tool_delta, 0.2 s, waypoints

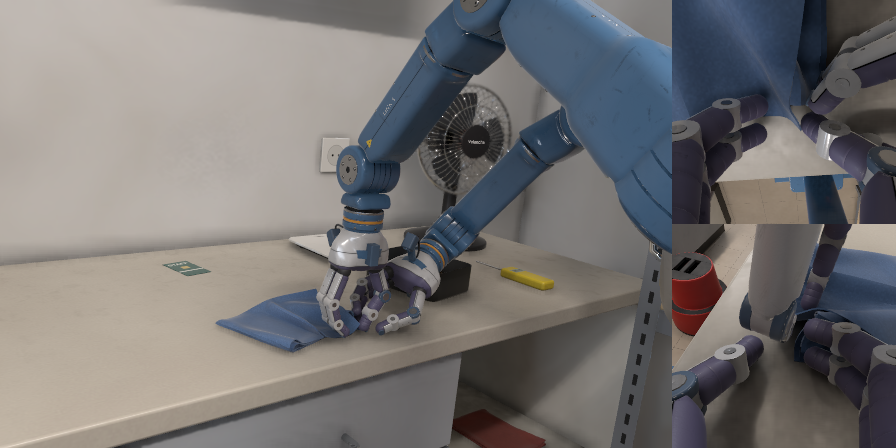R 85 353 957, -59 49 -64, -78 -16 60, 29, tips 0 -24 146, 12 22 147, -12 22 147. L 55 351 929, -1 100 0, 87 1 49, 23, tips 0 21 145, 12 -19 147, -12 -20 146. Camera 372, 2 21 98, 100 -8 0

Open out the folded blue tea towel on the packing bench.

R497499502501500501499t500500500i500500500m500499499 L502500500500500500492t500496500i500505500m500504500
